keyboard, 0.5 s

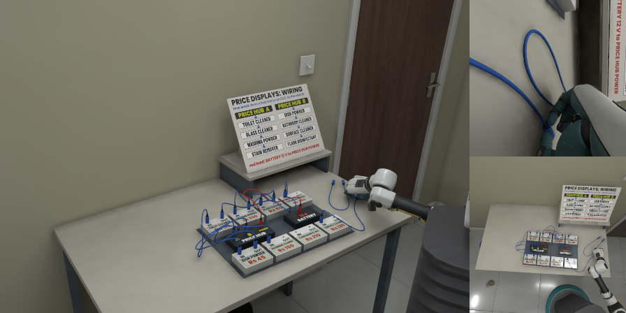R 507 898 1558, 31 76 57, -88 0 48, 2, tips 17 34 106, 18 59 107, 6 44 74, -10 40 66, -22 39 59. Base. Camera 899, 1 42 91, 100 -2 0

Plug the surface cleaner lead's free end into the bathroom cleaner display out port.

> r16 x2 thumb 0 7 -3 index 2 -7 -3 middle 0 0 -4 ring 0 -1 -5 little 0 0 -4
